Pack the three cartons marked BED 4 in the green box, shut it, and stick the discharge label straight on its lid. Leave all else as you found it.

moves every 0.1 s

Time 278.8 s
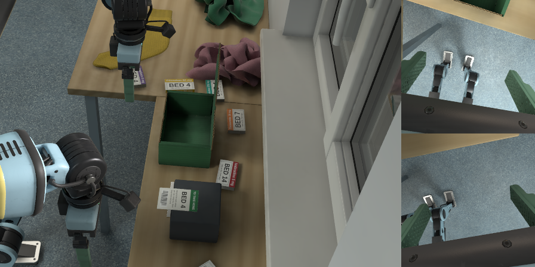C546 R465725394499600500498500400110e396655362 L478716495500600499499499400110e458672569

hold
hold
R499499498500501500500
R499499497501504499500
R498498495502506498500
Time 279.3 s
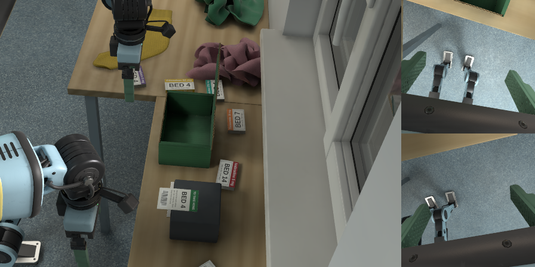C546 R465725393500600501494501400110e396656361 L478716495500600499499499400110e458672569

R497497493503508498500
R496497492504510498500e487508493
R496498492505512498500e484510492
R495498492506513498500e484513492
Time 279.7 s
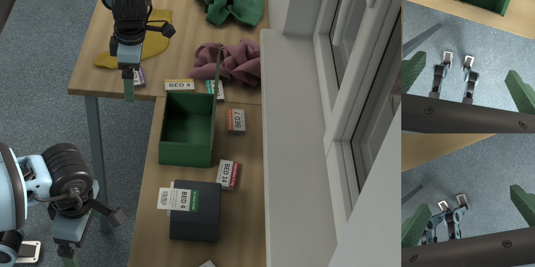C546 R463724390503600506481507402110e390660358 L478716495500600499499499400110e458672569

R495499493508514498500e484518491
R496499495509515497500e482522490
R497501497510516498500e484523491
R497502501511516499500
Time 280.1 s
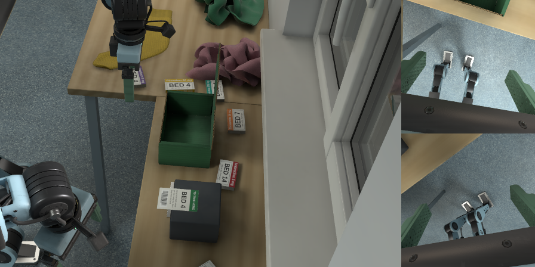C546 R461724388510597520457522413110e382669354 L478716495500600499499499400110e458672569

R499503505511515499500
R501503509512514499500
R504502513514513500500
R506502517514511501500e503530497
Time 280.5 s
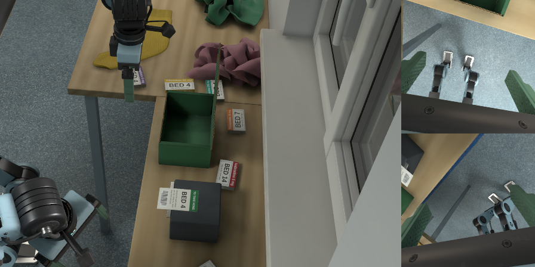C546 R462725392517592535440538429110e379683351 L478716495500600499499499400110e458672569

R507501522513509501500e508532499
R508499526513508502500e513531501
R510496529513506502500e516531503
R511495531512505502500e521528505
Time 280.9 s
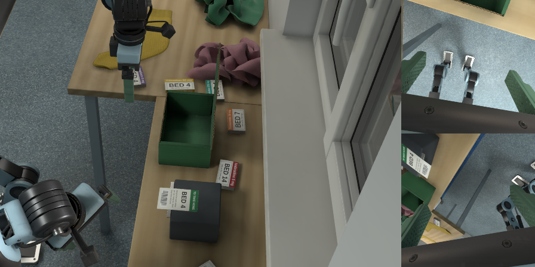C546 R466724404519584551432548445110e384697352 L478716495500600500499500400110e458672569

R511492533511504503500e522523506
R509491534510502503500e523520507
R508490533508500503500e524516508
R507489532507500503500e525512509
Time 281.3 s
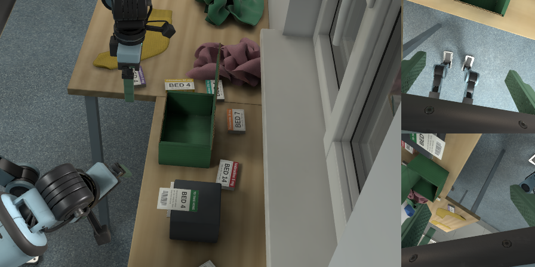C546 R470720419516578561428552454110e395706355 L478716495500600500499500400110e458672569

R507488531506500502500e524509509
R505489529505499502500e522507509
R503489525504499502500e519504508
R502491521503499502500e518502508
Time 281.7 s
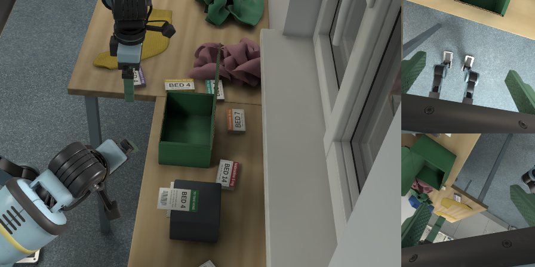C546 R472715431513574566426552457110e405709359 L478716495500600500499500400110e458672569

R502493517e514501506
R501494513501499501500e511500505
R500496508
R500498504
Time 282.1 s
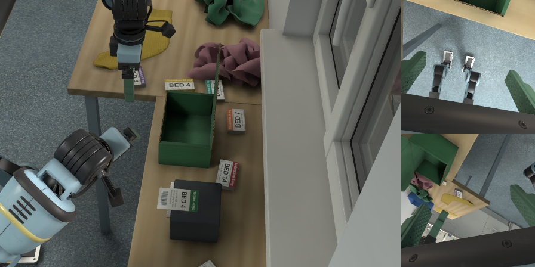C546 R472713436512573567426552456110e410709361 L478716495500600499499499400110e458672569

hold
hold
hold
B504497499
B513490498
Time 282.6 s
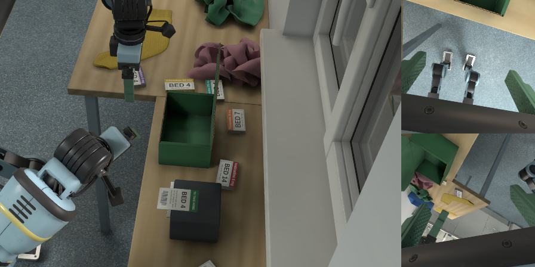C546 R472713436512573567426552457110e410710361 L478716495500600499499499400110e458672568

B523482497
B531475496
B537471495
R501500499 B539469495
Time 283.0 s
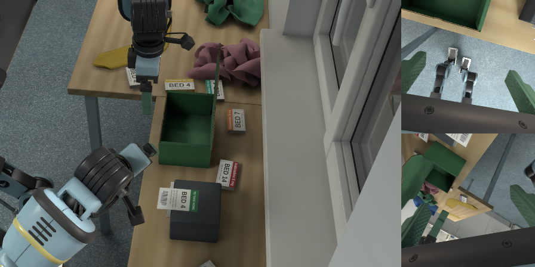C546 R482713426512573567426552457110e421710350 L488716485500600499498499400110e471672557

B539469495
B535472496
B529477496
B520484497
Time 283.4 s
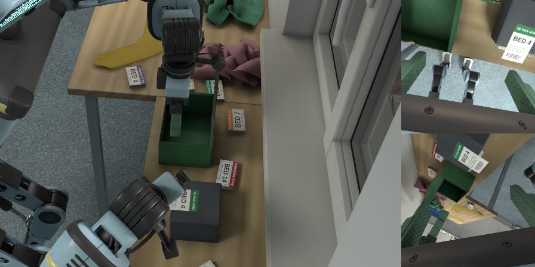C546 R499714409513573567425552459110e434710336 L506716468500600500497500400110e487672543

B511492498
hold
hold
hold
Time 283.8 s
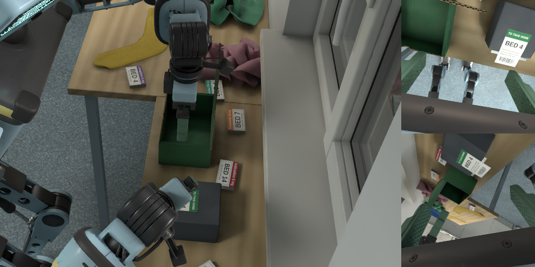C546 R501713407514573567425552459110e437710334 L508716466500600500496499400110e490672540

hold
hold
hold
hold
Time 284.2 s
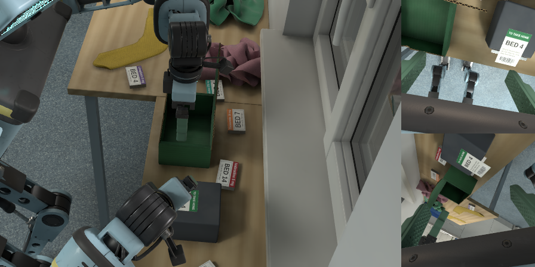C546 R501713407514573567425552459110e436710334 L508716466500600499496499400110e490672540

L501505515499506500462
L503511531498512499500
L504514542497515499500
L503515546497517499500
